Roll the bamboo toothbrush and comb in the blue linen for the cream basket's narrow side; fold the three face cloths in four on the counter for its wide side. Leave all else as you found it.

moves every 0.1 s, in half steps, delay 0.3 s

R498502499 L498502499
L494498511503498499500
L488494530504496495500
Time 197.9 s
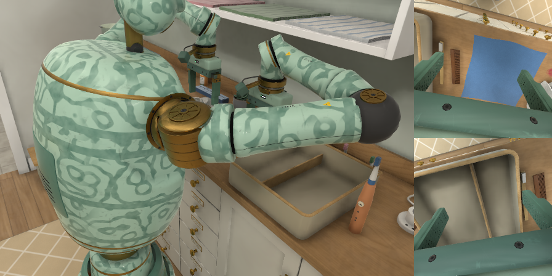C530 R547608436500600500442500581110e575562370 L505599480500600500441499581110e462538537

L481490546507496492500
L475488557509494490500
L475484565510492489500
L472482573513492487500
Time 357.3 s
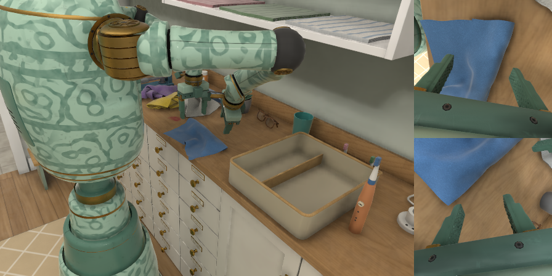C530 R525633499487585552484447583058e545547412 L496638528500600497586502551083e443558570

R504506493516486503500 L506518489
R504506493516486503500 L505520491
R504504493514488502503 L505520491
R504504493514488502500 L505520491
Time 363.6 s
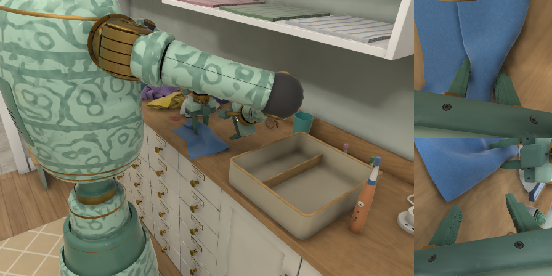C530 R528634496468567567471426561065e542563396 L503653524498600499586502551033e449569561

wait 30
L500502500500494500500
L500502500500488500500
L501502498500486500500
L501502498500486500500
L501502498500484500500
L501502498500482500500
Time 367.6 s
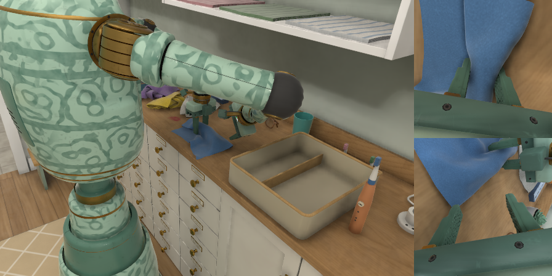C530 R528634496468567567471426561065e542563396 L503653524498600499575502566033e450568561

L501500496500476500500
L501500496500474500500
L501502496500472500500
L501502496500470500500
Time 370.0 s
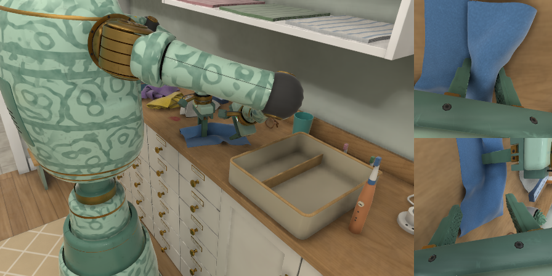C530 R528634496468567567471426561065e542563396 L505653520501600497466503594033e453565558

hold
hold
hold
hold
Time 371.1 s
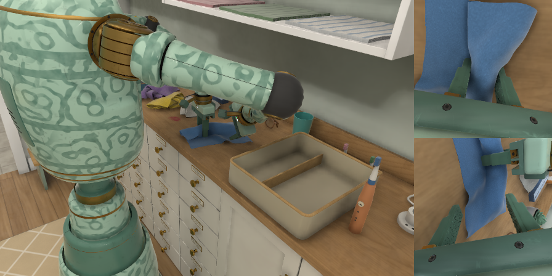C530 R528634496468567567471426561065e542563396 L505652519502600495457506590033e451566560

L500496500473500487500
L499496502473500487500
L499496504473500487500
L499496504475500488500
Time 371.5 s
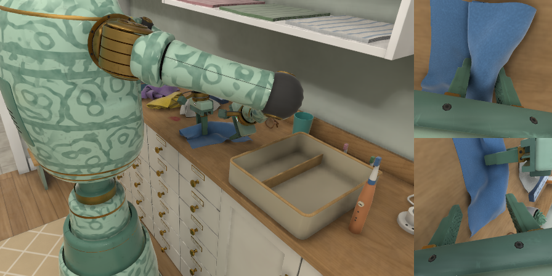C530 R528634496468567567471426561065e542563396 L505652520508598482458520588033e446568565

L499496504475500488500
L499496504476500488500
L497498503478500489500
L497498501483500493500
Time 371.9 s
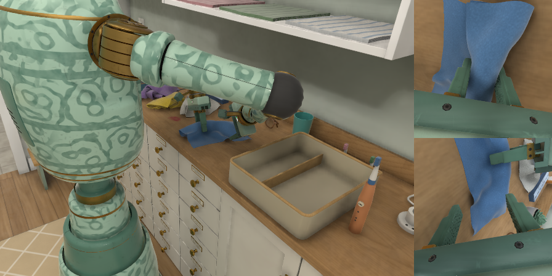C530 R528634496468567567471426561065e542563396 L505650520517591462461542582033e436573570

L499500502487500494500
L500500500491500495500
hold
L500500500498498499500
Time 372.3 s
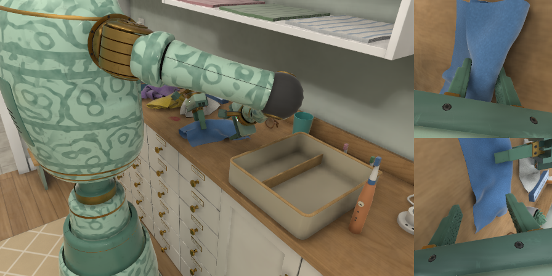C530 R528634496468567567471426561065e542563396 L505649521524581447465558574033e428579571

L500502500
L500502500500500500500
hold
hold
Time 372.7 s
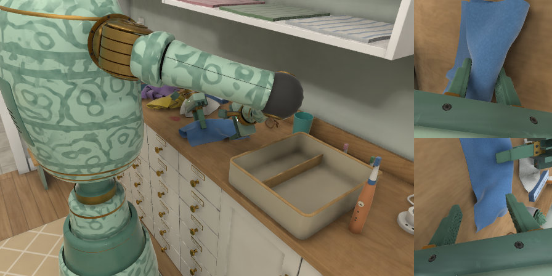C530 R528634496468567567471426561065e542563396 L505649521526579444466561571033e427579571

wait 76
R496502507
R491502516502500501497
R489504522502502501500
R488506525502502501500
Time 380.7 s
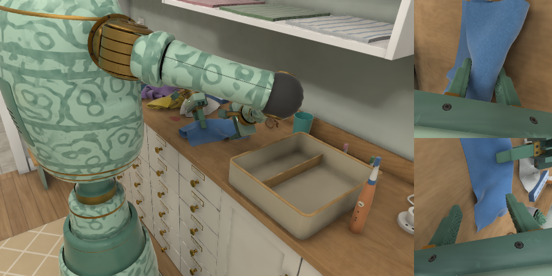C530 R528634496468567567471426561065e543563396 L505649521526579444466561571033e427580571

R486506529502502501500
R484508531504502501497
R483510534504502501500
R482514536504502501497
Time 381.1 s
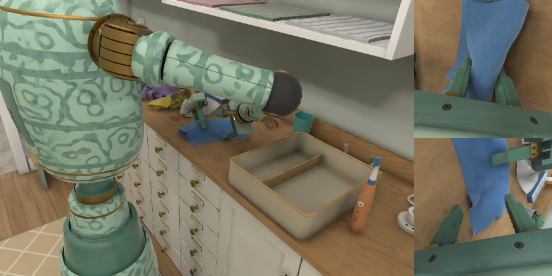C530 R525635501468566568472425560062e543564401 L505649521526579444466561571033e427579571

R484516537504504501500
R485514535504504501497
R486516531
R487520527
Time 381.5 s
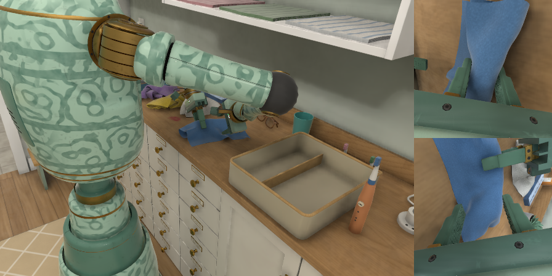C530 R522637509469564570474423558056e542567408 L505649521526579444466561571033e427579571

R490520524
R491518520
R492516518
R493514515
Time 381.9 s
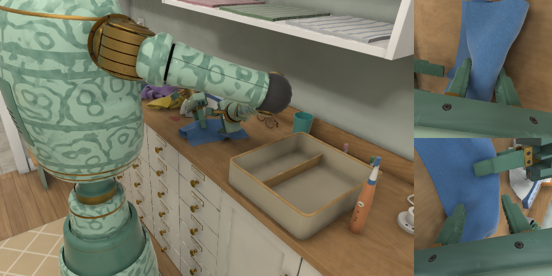C530 R518641515469563571475422558053e541570415 L505649521526579444466561571033e427579571

R498510508
hold
hold
hold
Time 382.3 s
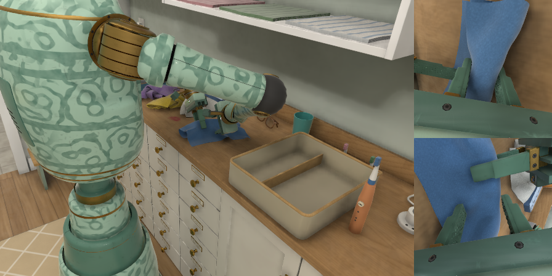C530 R517643519469563571475422558053e540572418 L505649521526579444466561571033e427579571

R500502500
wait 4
R499504502
R498506506
R498508508
R497508510
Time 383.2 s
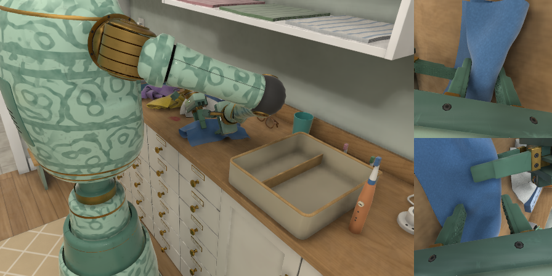C530 R517644519469563571475422558053e540573418 L505649521526579444466561571033e427580571

R495508509
R495508509
R497506510
R497506510
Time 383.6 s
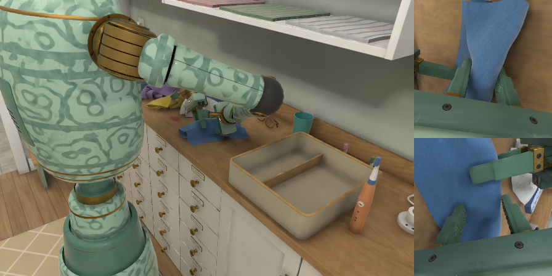C530 R516645521469563571475422558053e539574420 L505649521526579444466561571033e427579571

R495506509
R497504510
R497502510
R494504511
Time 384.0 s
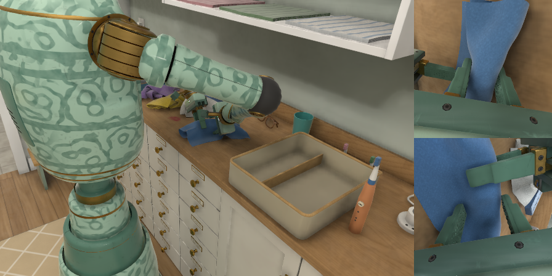C530 R515646523469563571475422558053e539574422 L505649521526579444466561571033e427579571

R496504511
R497504510
R495502509
R495502509
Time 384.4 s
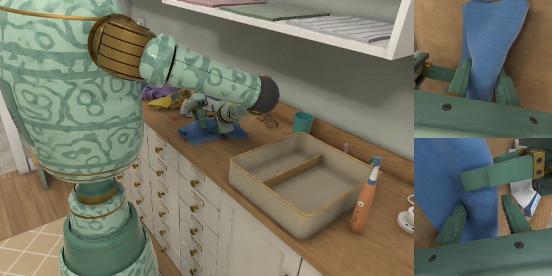C530 R514646526469563571475422558053e538575425 L505649521526579444466561571033e427579571

R497504510
R498504508
L498502499500500500496
hold
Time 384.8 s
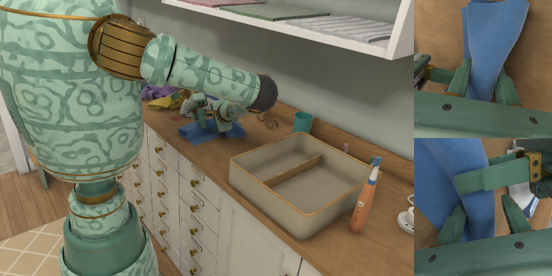C530 R513646528469563571475422558053e538575427 L505649521526579444466561571029e427579571

L500502500500500500496
hold
L500502500500500500496
hold
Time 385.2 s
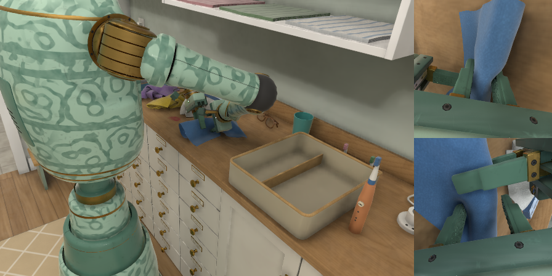C530 R513646528469563571475422558053e537575427 L504649521526579444466561571022e427579572

R500502500500500500497 L500502500501500498496
R500502500500500500496
R500502500500500500508 L498502499500500500496
R499502502500500500503
